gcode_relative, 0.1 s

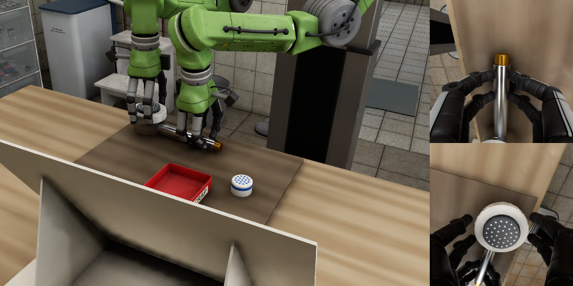R 433 -246 922, 0 0 -100, -94 -35 0, 84, tips 18 -50 146, 18 50 146, -18 50 146, -18 -49 146. L 434 -101 893, -16 0 -99, 99 -1 -16, 17, tips 18 17 146, 18 -16 145, -18 -16 145, -18 17 146. Base. Camera 1170 334 1383, -76 -41 -51, -50 87 4

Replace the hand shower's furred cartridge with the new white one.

T1 G91 G1 X-0.7 Y0.5 Z0.3 A0.1 B-0.1 C-12.0 S84.0
T2 G91 G1 X0.0 Y0.0 Z0.0 A0.0 B0.0 C0.0 S2.1
